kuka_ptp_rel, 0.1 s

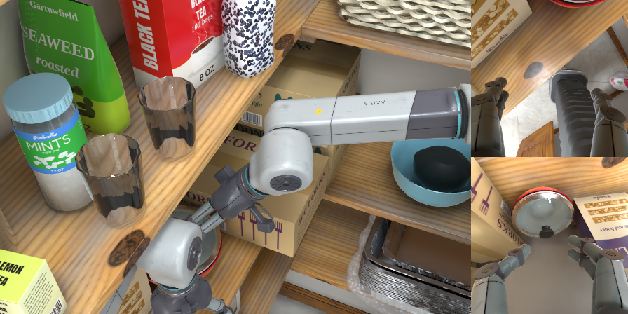R joints 81 10 -93 75 -112 45 125, 566 182 1130, 42 50 -76, -65 75 14, 58, tips 0 -38 145, 12 37 147, -12 37 147. L joints 27 52 -36 110 -122 98 -52, 406 259 1040, 0 0 -100, 0 -100 0, 126, tips 0 75 145, 12 -74 147, -12 -74 147. Torso joints 457. Camera -56 301 1877, 69 -21 -70, -33 -94 -4

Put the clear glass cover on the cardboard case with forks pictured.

R: PTP_REL {A1 -0.83, A2 -0.21, A3 -1.00, A4 -1.82, A5 1.10, A6 -3.91, A7 -3.72}
R: GRIP(57.8)
L: PTP_REL {A1 0.04, A2 0.03, A3 0.04, A4 0.05, A5 0.06, A6 0.06, A7 0.01}
